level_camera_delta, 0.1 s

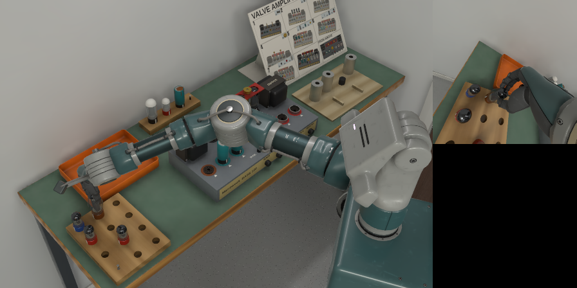R -333 1065 883, 1 100 0, -54 0 84, 23, tips 15 28 124, 24 66 126, 6 65 126, -10 40 65, -21 39 58. Base. Camera 1175, 0 70 71, 100 0 0

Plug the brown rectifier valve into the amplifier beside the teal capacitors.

R500499500500500500484t503523493i499489497m499490496r500500497l501501498 B500500500
